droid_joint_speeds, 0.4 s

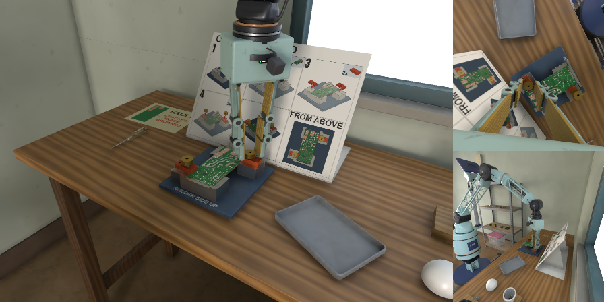R joints -4 46 78 0 55 135, 942 65 81, 1 0 -100, -76 65 -1, 34. Torso joints 22. Camera 388 -218 440, 73 45 -51, 54 -84 1

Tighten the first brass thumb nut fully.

[0.00, 0.00, 0.00, 0.01, 0.00, -1.57, 0.81, 0.000]
